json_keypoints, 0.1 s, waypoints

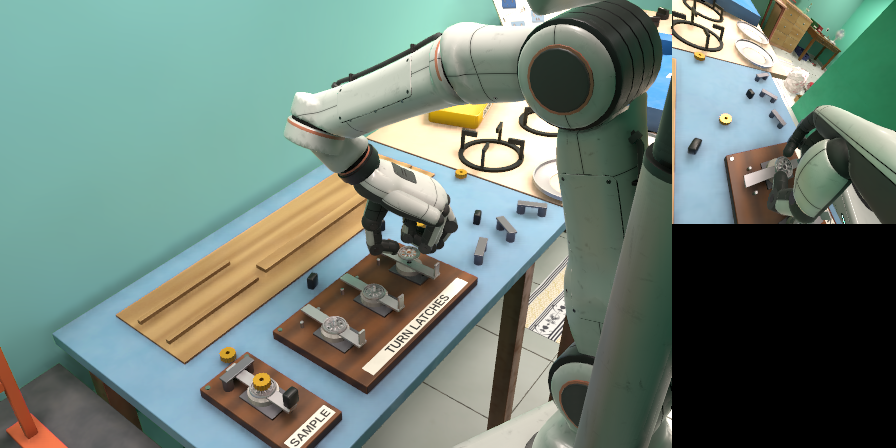R 474 18 50, 0 0 -100, -37 -93 0, 16, tips 24 40 155, 25 90 157, 9 64 89, -14 60 80, -31 59 72. Base. Camera -288 490 736, 75 -34 -57, -44 -90 -4
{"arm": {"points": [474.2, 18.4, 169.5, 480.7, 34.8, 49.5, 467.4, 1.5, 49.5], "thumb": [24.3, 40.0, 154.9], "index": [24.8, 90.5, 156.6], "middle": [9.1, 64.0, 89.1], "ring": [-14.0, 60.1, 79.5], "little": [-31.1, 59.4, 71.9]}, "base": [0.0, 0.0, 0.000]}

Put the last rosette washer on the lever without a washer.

{"arm": {"points": [473.5, 17.8, 166.2, 477.0, 26.8, 46.2, 469.6, 8.2, 46.2], "thumb": [25.2, 46.6, 152.7], "index": [25.7, 84.4, 154.3], "middle": [9.2, 64.0, 89.1], "ring": [-14.2, 60.4, 79.4], "little": [-30.2, 58.7, 72.6]}}
